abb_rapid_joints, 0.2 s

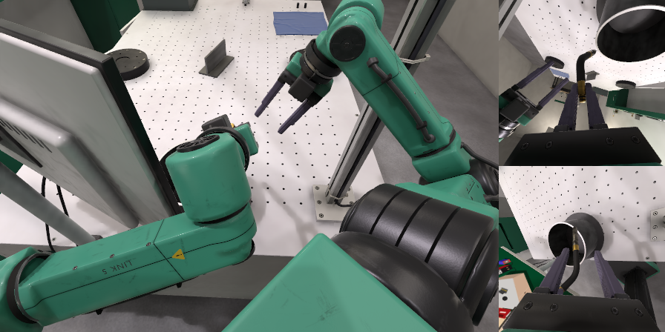R joints -23 57 53 135 89 -101 -92, 375 -361 310, 39 26 -88, -81 -36 -46, 50. L joints 73 -4 -89 115 23 -79 96, 369 -258 344, 57 -60 -56, 50 80 -34, 14. Torso joints 738. Camera 108 -54 664, 46 -42 -79, -67 -74 0
T_ROB_R: MoveAbsJ [-23.5,57.0,52.8,134.5,89.2,-100.7,-91.8], vmax, fine, tool0;
T_ROB_R: g_MoveTo 49.5;
T_ROB_L: MoveAbsJ [73.4,-3.6,-88.8,114.8,22.6,-79.4,96.1], vmax, fine, tool0;
T_ROB_L: g_MoveTo 13.9;
Set_torso [738.0];

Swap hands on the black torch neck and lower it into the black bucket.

T_ROB_R: MoveAbsJ [-23.4,57.1,52.9,134.4,89.3,-100.8,-91.7], vmax, fine, tool0;
T_ROB_L: MoveAbsJ [75.2,-1.8,-94.5,114.7,18.8,-80.5,96.0], vmax, fine, tool0;
T_ROB_L: g_MoveTo 0.0;
Set_torso [737.1];
